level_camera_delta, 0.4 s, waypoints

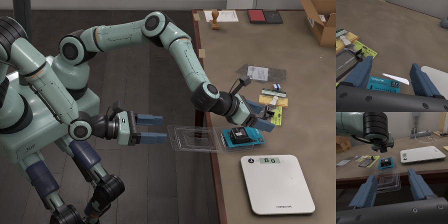R -7 915 1062, 97 17 16, 16 1 -99, 64. L 306 945 1155, 84 50 21, 25 0 -97, 78. Camera 1034, 1 63 78, 100 -2 0

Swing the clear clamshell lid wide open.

R506566544499501501500 L501499501500499500500
